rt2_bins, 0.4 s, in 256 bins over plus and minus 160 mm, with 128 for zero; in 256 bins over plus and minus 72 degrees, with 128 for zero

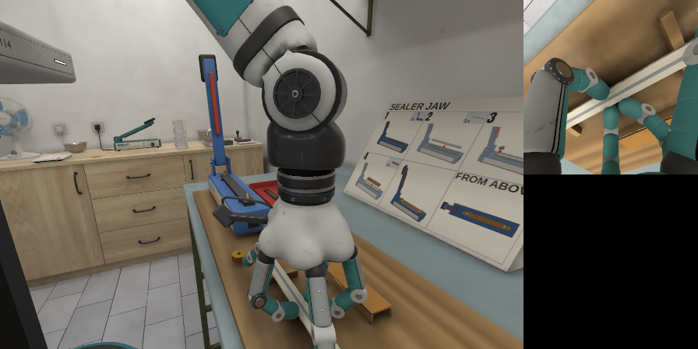R 575 -377 24, 0 0 -100, 99 11 0, 17, tips 0 -16 132, 111 -36 131, 10 14 132, -9 13 132, -110 -35 132. Camera 473 -615 266, 22 94 -25, 97 -24 -4

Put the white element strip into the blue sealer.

0 128 128 151 128 128 128 253 128 130 127 122 130 133 128 128 128 128 127 128 135 130 133
